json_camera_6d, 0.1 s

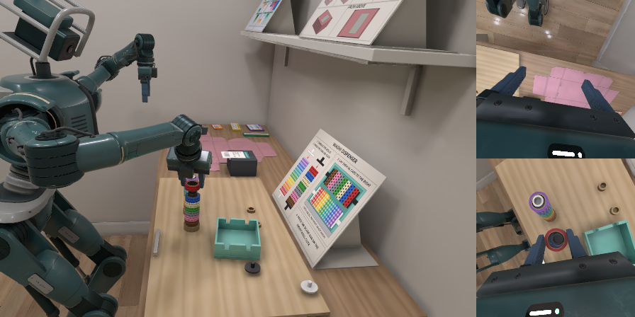R -129 68 983, -2 65 76, 99 11 -6, 42. L -371 -252 1399, -7 93 36, -16 -36 92, 110. Base. Camera 581, 7 -93 -36
{"right": {"position": [-0.129, 0.068, 0.983], "rotation": [0.125, -0.755, 0.644, 0.992, 0.109, -0.065], "gripper": 0.042}, "left": {"position": [-0.371, -0.252, 1.399], "rotation": [-0.985, -0.004, -0.172, -0.159, -0.364, 0.918], "gripper": 0.110}, "base": [0.000, 0.000, 0.000]}

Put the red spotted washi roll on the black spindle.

{"right": {"position": [-0.130, 0.083, 0.989], "rotation": [0.124, -0.755, 0.644, 0.992, 0.108, -0.065], "gripper": 0.033}, "left": {"position": [-0.371, -0.252, 1.399], "rotation": [-0.985, -0.004, -0.172, -0.159, -0.364, 0.918], "gripper": 0.110}, "base": [0.000, 0.000, 0.000]}
